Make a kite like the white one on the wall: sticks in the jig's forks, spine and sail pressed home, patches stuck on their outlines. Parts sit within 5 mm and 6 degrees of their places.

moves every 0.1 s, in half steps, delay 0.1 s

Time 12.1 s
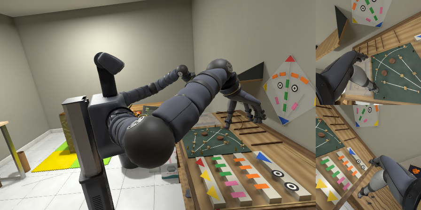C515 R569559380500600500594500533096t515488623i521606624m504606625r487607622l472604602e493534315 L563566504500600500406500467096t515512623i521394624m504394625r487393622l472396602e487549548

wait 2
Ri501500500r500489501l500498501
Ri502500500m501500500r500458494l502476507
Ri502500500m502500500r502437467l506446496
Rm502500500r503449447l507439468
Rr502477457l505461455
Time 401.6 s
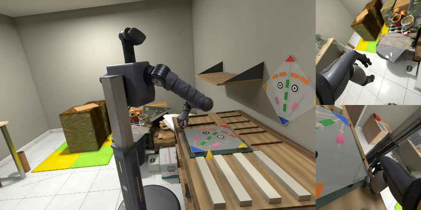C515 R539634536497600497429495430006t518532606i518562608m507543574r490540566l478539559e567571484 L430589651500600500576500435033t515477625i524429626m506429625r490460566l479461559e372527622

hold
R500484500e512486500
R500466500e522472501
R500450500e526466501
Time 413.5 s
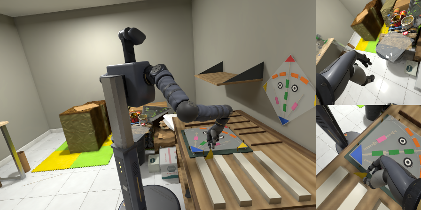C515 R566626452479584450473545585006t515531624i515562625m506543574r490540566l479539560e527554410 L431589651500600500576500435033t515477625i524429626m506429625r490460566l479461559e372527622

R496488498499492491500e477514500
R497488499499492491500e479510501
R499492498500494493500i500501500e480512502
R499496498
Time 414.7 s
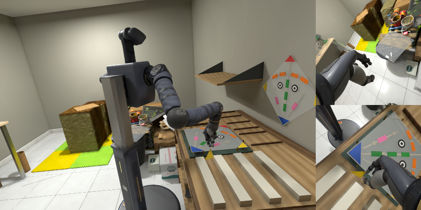C515 R565625455501584446480553583007t515531624i515562625m506543574r490540566l479539560e515562411 L430589651500600500576500435033t515477625i524429626m506429625r490460566l479461559e372527622

R497516506497500488500
R498514504499500494500
R499512503
R500510500499500498500
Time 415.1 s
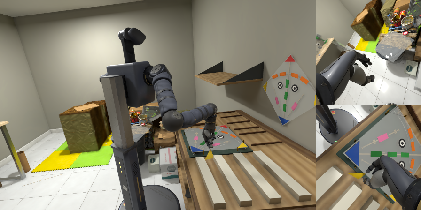C515 R565628457509583445486556582007t515531624i515562625m506543574r490540566l479539560e510564412 L430589651500600500576500435033t515477625i524429626m506429625r490460566l479461559e372527622

R500506500
R500502500
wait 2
R499502498
hold
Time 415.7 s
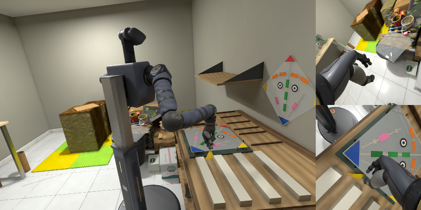C515 R565630457510583445486556582007t515531624i515562625m506543574r490540566l479539560e510565412 L430589651500600500576500435033t515477625i524429626m506429625r490460566l479461559e372527622

R500502496
R500500493
R501500490
R499498491
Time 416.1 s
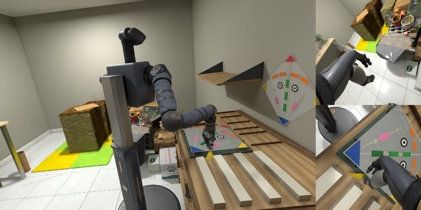C515 R565630456510583445486556581006t515531624i516562625m506543574r490540566l479539560e509564412 L430589651500600500576500435033t515477625i524429626m506429625r490460566l479461559e372527622

R499498491
R499498491
hold
hold
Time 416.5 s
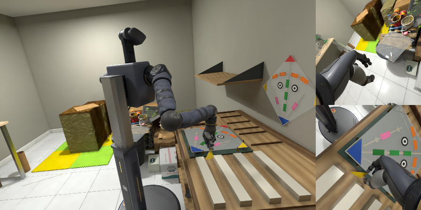C515 R565630454509583445486556582006t515531624i516562625m506543574r490540566l479539560e509564411 L430589651500600500576500435033t515477625i524429626m506429625r490460566l479461559e372527622

hold
R501500497502502503500
R501498495503504510500
R504498491505508516500
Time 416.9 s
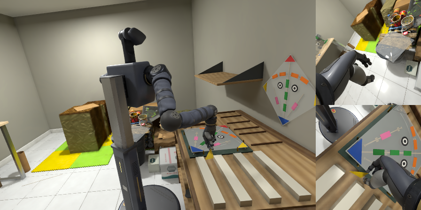C515 R565630454508583445486556582006t515531624i516562625m506543574r490540566l479539560e509563411 L430589651500600500576500435033t515477625i524429626m506429625r490460566l479461559e372527622

R505500488505512520500
R505502488505514525500
R506502487506514526500
R507500489508512525500
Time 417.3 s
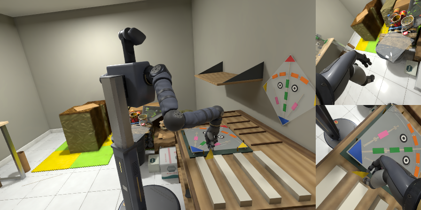C515 R565630451492585448485550585006t515531624i516562625m506543574r490540566l479539560e513564412 L430589651500600500576500435033t515477625i524429626m506429625r490460566l479461559e372527622

R506500490506512522500
R502502492504510519500
R501502495504508514500
R501502497502504508500
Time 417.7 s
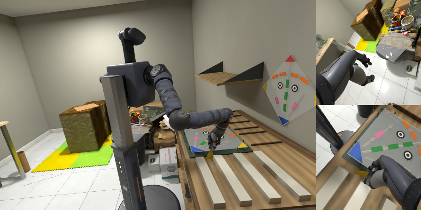C515 R565630449472584454485543589006t515531624i516562625m506543574r490540566l479539560e519565414 L431589651500600500576500435033t515477625i524429626m506429625r490460566l479461559e372527622

hold
hold
hold
Rt500504500i500497500
R497502499
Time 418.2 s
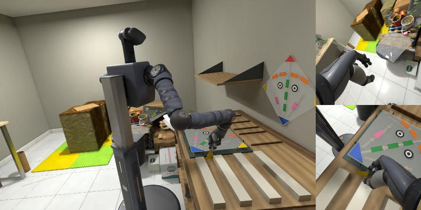C515 R565630449470584455485542589006t515531624i516562625m506543574r490540566l479539560e519565414 L430589651500600500576500435033t515477625i524429626m506429625r490460566l479461559e372527622

R496504500t500504500i500496500
R495504503t500504500i501496500
Rt500504500i501496500
R498502504t500504500i501496500
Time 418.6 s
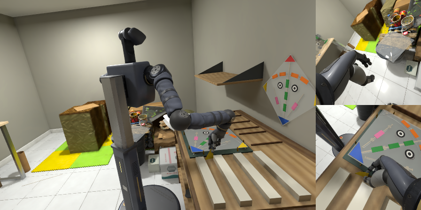C515 R565631449470584455485542589000t515537624i516557625m506543574r490540566l479539560e519565414 L430589651500600500576500435033t515477625i524429626m506429625r490460566l479461559e372527622

Rt500504500i500496500
Rt500504500i500496500
Rt500504500i500496500
Rt500503499i501497499l500500499
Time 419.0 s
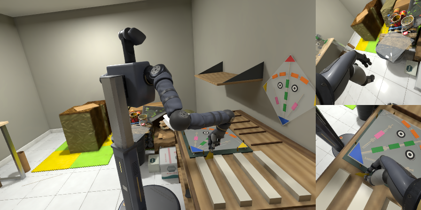C515 R564631450470584455485542589000t515540625i516554626m506543574r490540566l479539560e519565414 L431589651500600500576500435033t515477625i524429626m506429625r490460566l479461559e372527622

R500500500t500507497i501492497m500500497r500500497l500500497
Ri501493496l501500497
R500494500t501509497i502491497m500500497r500500497
R500484500m500500497r500500497l501501497
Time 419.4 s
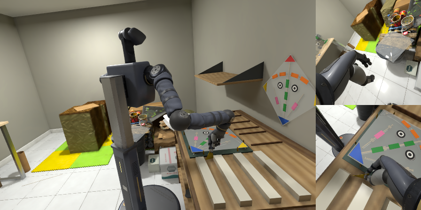C515 R564631450470584455485542589000t515541624i516553625m506543572r490540564l479539557e519565414 L430589651500600500576500435033t515477625i524429626m506429625r490460566l479461559e372527622

R500470500m500500497
R499462498m500500497r500500497
R500458496i500492497m500500497r500500497l500500498
R500456496m500500497l500500498
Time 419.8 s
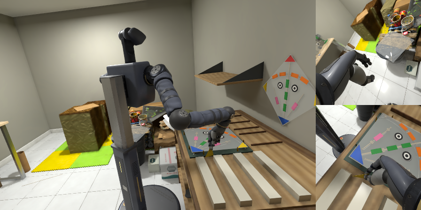C515 R564624450470584455485542589000t516542624i518552626m506544568r490540560l479540554e518563412 L430589651500600500576500435033t515477625i524429626m506429625r490460566l479461559e372527622

R501456497
R501462497m500500497r500501498l500501498
R499476498
R500492500
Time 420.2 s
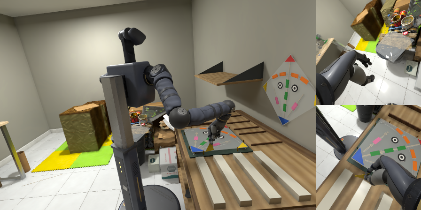C515 R564617449470584455485542589000t515541624i516552625m507544565r490540558l479540552e518561411 L430589651500600500576500435033t515477625i524429626m506429625r490460566l479461559e372527622

Rm500501499r500501499l500501499
hold
R499500505500498500500
R490500531500490493500r499502499
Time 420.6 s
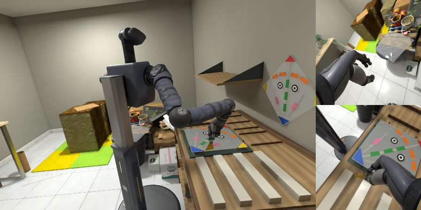C515 R564616449470584455485542589000t515541624i516552625m507545563r490541556l478542551e518561411 L431589651500600500576500435033t515477625i524429626m506429625r490460566l479461559e372527622

R483500561501480486500
R477500590503468477500
R478498608503458473500
R484498614504448472500
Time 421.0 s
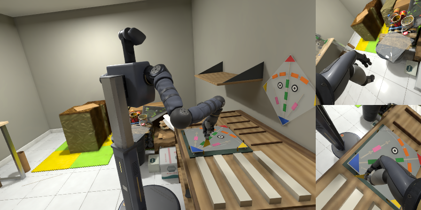C515 R561616464489587452474544586000t515541624i516552625m507545563r490543556l478542551e520562412 L430589651500600500576500435033t515477625i524429626m506429625r490460566l479461559e372527622

R494500612507440473500e571508530
R500500611511432475500e582506540
R504500609513426478500e586502547
R501500608514418480500e583500551
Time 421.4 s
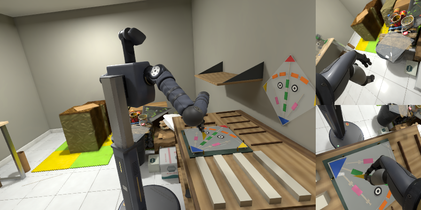C515 R562615488527588460446548569000t515541624i516552625m507545563r490543556l478542551e534563418 L431589651500600500576500435033t515477625i524429626m506429625r490460566l479461559e372527622

R496502604517412481500e569504554
R488500593517408485500e551506547
R479500579519408489500e534506538
R471502566519408493500e526500524
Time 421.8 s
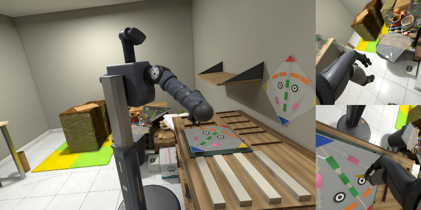C515 R561615510553585497420551530000t515541624i516552625m507545563r490543556l478542551e549564429 L431589651500600500576500435033t515477625i524429626m506429625r490460566l479461559e372527622

R464502554520406498500e521494516
R460500547520406498500e519490512
R457502541518408499500e520494514
R455504538516410500500e519498517
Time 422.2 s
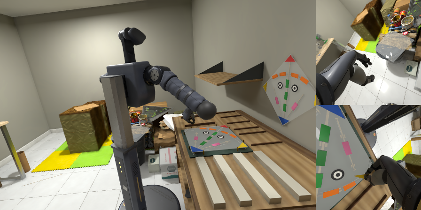C515 R553616524541580543418553480000t515541624i516552625m507545563r490543556l478542551e554563433 L431589651500600500576500435033t515477625i524429626m506429625r490460566l479461559e372527622

R458508532515418503500e513504518
R471520522513442502500
R484532512507468500500
R493524504
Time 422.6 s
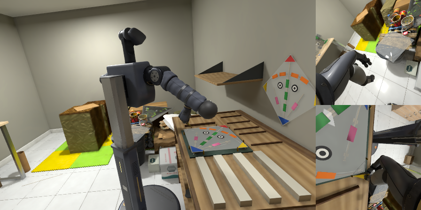C515 R544620531512575565438557446000t515541624i516552625m507545563r490543556l478542551e557565437 L430589651500600500576500435033t515477625i524429626m506429625r490460566l479461559e372527622

R498510501500496500500t502509497
hold
hold
R501502497
R501506495
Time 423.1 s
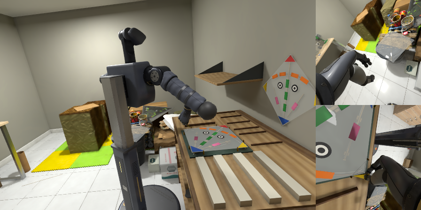C515 R544621531511575566439557445000t515541624i516552625m507545563r490543556l478542551e556566438 L430589651500600500576500435033t515477625i524429626m506429625r490460566l479461559e372527622

R501508495500498500500
R501508497
R496508498
R495508496
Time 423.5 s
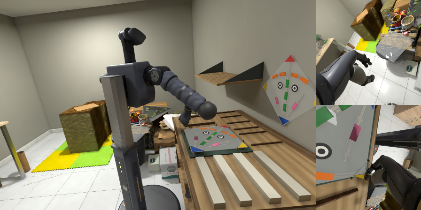C515 R544622530510575566439557445000t515541624i516552625m507545563r490543556l478542551e556565437 L430589651500600500576500435033t515477625i524429626m506429625r490460566l479461559e372527622

R494508494
R494508494
R494510494
R497510495499500503500
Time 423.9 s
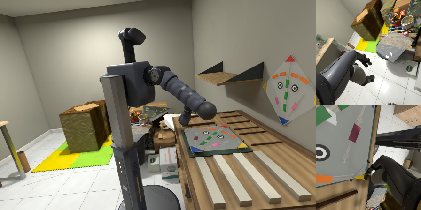C515 R543624529510575566439557445000t515541624i516552625m507545563r490543556l478542551e555565436 L430589651500600500576500435033t515477625i524429626m506429625r490460566l479461559e372527622

R498508497498500504500
R499504498496500505500
R498502501
hold
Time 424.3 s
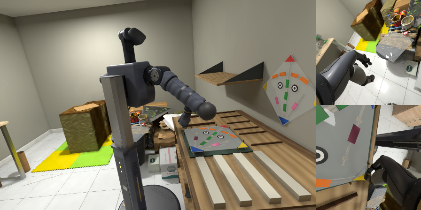C515 R542626528508576564438554444000t515541624i516552625m507545563r490543556l478542551e555566436 L430589651500600500576500435033t515477625i524429626m506429625r490460566l479461559e372527622

hold
hold
R499504498497502502500
R497508499494502506500
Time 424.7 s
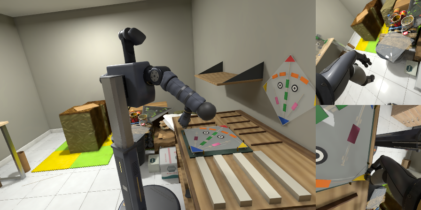C515 R542626528508576564437554444000t515541624i516552625m507545563r490543556l478542551e555566437 L430589651500600500576500435033t515477625i524429626m506429625r490460566l479461559e372527622

R498510501493502509500
R500508500492502510500
R500506500487502513500
R499506503484502516500
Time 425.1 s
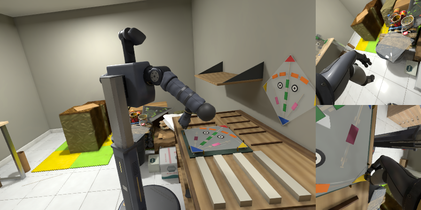C515 R541628528505580560434548442000t515541624i516552625m507545563r490543556l478542551e555568439 L430589651500600500576500435033t515477625i524429626m506429625r490460566l479461559e372527622

R502506503482502517500
R505506504481502518500
R505506504480500521500
R505504504482500520500
